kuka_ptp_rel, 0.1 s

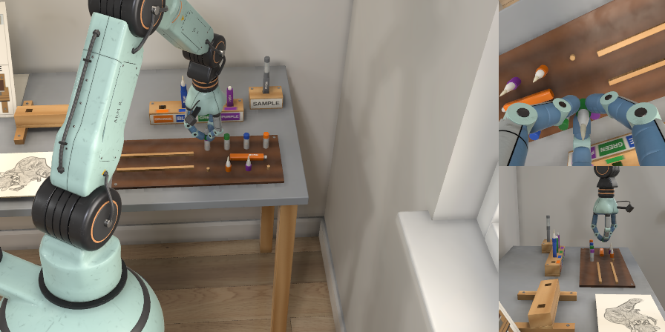R joints 2 22 110 1 39 -67, 438 -14 901, 0 0 -100, 43 91 0, 9, tips 0 -11 146, 11 6 146, -11 7 146. Torso joints 250. Base. Camera -658 -606 2015, 65 29 -70, 41 -91 1

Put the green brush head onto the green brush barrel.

PTP_REL {A1 -0.95, A2 1.33, A3 -3.57, A4 -0.33, A5 2.30, A6 -10.81}
GRIP(0.0)
